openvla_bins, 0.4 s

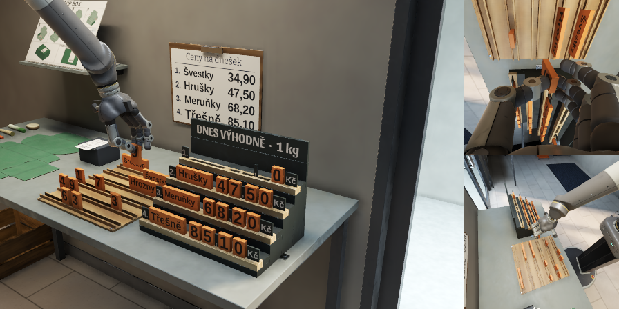R -307 -19 1400, 25 89 38, 55 -45 71, 7, tips 0 2 169, 30 39 178, 0 32 179, -30 37 178. Camera 1517, 0 -94 -34

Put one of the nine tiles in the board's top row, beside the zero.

194 119 95 132 129 125 0 128 128 128 128 128 128 128 128 128 128 128 128
